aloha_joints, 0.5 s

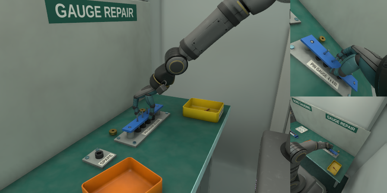R joints 20 19 22 115 -35 11 31, 529 17 845, 0 -1 -100, 100 1 0, 27, tips 13 16 105, 20 56 106, 5 56 106. Torso joints 462. Base. Camera 199 552 1142, 48 -80 -35, -86 -51 -3
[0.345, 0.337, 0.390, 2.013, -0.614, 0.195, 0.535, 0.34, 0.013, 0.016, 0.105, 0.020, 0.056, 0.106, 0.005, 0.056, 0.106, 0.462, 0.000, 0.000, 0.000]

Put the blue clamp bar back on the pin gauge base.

[0.312, 0.348, 0.356, 2.016, -0.636, 0.178, 0.560, 0.39, 0.013, 0.013, 0.105, 0.020, 0.059, 0.106, 0.005, 0.059, 0.106, 0.462, 0.000, 0.000, 0.000]
